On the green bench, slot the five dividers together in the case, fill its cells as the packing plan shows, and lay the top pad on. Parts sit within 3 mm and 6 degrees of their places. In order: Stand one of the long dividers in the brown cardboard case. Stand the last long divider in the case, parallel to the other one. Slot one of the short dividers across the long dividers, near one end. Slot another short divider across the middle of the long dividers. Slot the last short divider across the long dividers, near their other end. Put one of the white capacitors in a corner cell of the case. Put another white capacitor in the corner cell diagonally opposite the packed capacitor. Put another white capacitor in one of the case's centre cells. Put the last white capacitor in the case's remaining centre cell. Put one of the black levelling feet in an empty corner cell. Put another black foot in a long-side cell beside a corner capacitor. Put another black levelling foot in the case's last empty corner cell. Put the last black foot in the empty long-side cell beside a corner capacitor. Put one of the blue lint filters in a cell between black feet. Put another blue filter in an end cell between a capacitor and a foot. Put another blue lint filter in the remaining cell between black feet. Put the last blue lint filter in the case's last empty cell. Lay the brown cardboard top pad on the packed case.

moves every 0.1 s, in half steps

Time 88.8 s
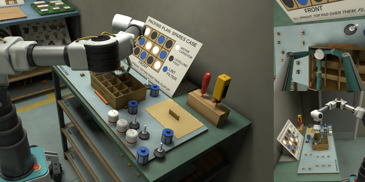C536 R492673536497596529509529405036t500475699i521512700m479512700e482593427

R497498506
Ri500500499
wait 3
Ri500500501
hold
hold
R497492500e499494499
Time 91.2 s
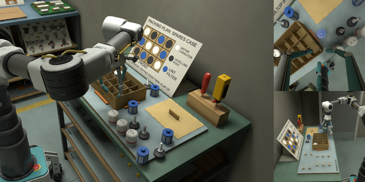C536 R491663477502600508441507420053t500467699i528516700m471516700e464590388

R496502387486542505500e450530434
R496504395486538505500e454528444
R497512425490528504500
R498520458493518501500
R497518483
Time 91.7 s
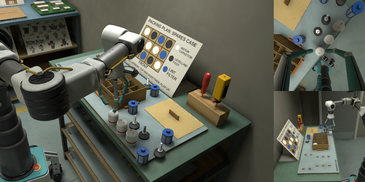C536 R491667458500600501424500435053t500467699i528516700m471516700e455595377

R497510494
R497502500
hold
hold
R499512501
R499526501
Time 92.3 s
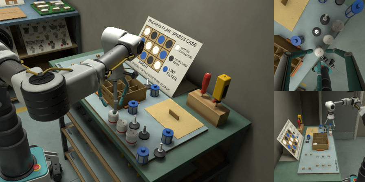C536 R491668458500600500423500436053t500467699i528516700m471516700e455596377

R499536501
R499536501
R499528501
R497520500t500503500i497498500m503499500
Rt500508500i492495500m508496500
